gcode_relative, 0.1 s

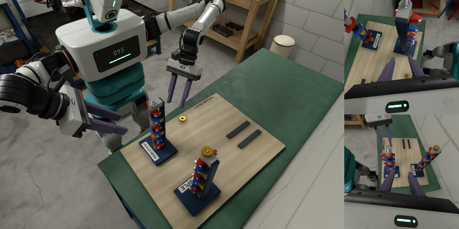R 460 -189 370, 17 65 -74, 97 -26 0, 47. L 408 80 236, 15 -43 -89, -94 -33 0, 48. Base. Camera 832 -311 835, -49 43 -76, 66 76 1

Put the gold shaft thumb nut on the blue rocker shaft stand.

T2 G91 G1 X-5.3 Y11.2 Z-23.3 A2.7 B1.6 C5.3 S47.9
